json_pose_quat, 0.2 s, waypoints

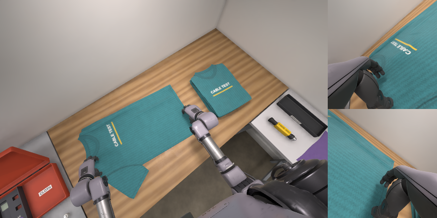R 378 -294 841, 0 0 -100, 100 1 0, 61, tips 15 9 124, 24 85 125, 5 85 126, -14 86 122, -36 86 110. L 376 298 840, 0 0 -100, -100 -1 0, 62, tips 15 -9 124, 24 -85 125, 5 -86 125, -14 -86 121, -36 -86 110. Base. Camera 209 -27 1694, 32 -18 -93, -49 -87 0
{"right": {"position": [0.378, -0.294, 0.841], "rotation": [0.001, 0.705, 0.709, -0.002], "gripper": 0.061, "thumb": [0.015, 0.009, 0.124], "index": [0.024, 0.085, 0.125], "middle": [0.005, 0.085, 0.126], "ring": [-0.014, 0.086, 0.122], "little": [-0.036, 0.086, 0.110]}, "left": {"position": [0.376, 0.298, 0.840], "rotation": [0.001, -0.709, 0.705, 0.000], "gripper": 0.062, "thumb": [0.015, -0.009, 0.124], "index": [0.024, -0.085, 0.125], "middle": [0.005, -0.086, 0.125], "ring": [-0.014, -0.086, 0.121], "little": [-0.036, -0.086, 0.110]}, "base": [0.000, 0.000, 0.000]}

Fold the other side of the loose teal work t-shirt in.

{"right": {"position": [0.374, -0.294, 0.824], "thumb": [0.015, 0.008, 0.124], "little": [-0.037, 0.086, 0.110]}, "left": {"position": [0.371, 0.297, 0.823], "middle": [0.005, -0.085, 0.125], "little": [-0.037, -0.086, 0.110]}}
